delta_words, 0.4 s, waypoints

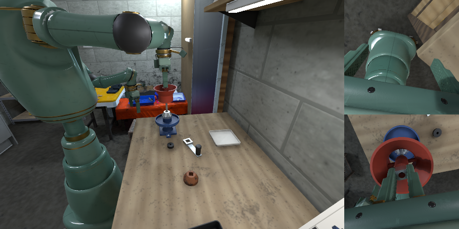R -37 209 712, 0 100 0, 9 0 -100, 19. L -252 418 906, 0 100 0, 56 0 -83, 110. Base. Camera 473, -1 46 89, 100 3 0

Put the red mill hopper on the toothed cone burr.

R right 1 down 4 close 12 L right 0
